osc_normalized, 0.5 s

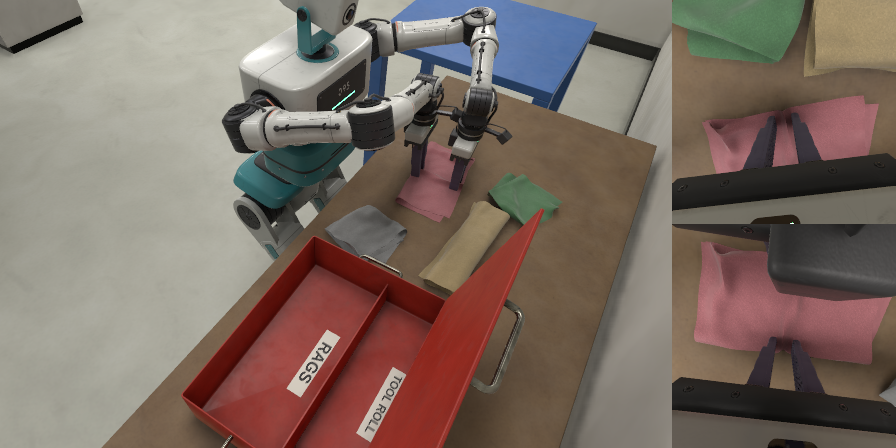R 329 117 14, 7 1 -100, 14 -99 0, 25. L 442 133 15, 0 -1 -100, 15 -99 1, 26. Base. Camera 704 -803 904, -38 53 -76, 81 59 1

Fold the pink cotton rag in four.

[0.002, -0.002, -0.001, -0.005, 0.009, 0.000, 0.68, 0.000, 0.000, 0.000, 0.000, 0.000, 0.001, 0.68, 0.000, 0.000, 0.000]
